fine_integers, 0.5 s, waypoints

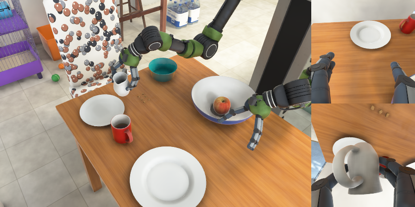R 738 -264 135, 47 13 -87, -39 92 -8, 62, tips 0 -40 145, 12 42 147, -12 38 147. L 561 214 151, 74 -1 -67, -10 -99 -9, 126, tips 0 75 145, 12 -74 147, -12 -74 147. Camera 1133 496 840, -43 -57 -70, -80 60 1
73831,-26372,13519,-5566,25691,355,6242,0,-3955,14491,1152,4180,14661,-1151,3814,14655,56103,21404,15123,-28214,2055,-12615,12610,0,7515,14545,1151,-7407,14654,-1151,-7407,14654

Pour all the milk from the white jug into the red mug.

78910,-22555,14819,-11336,25134,372,4744,0,-1733,14055,1152,2328,14430,-1151,1906,14344,56084,21420,15127,-28215,2055,-12619,12610,0,7519,14542,1151,-7410,14652,-1151,-7410,14652
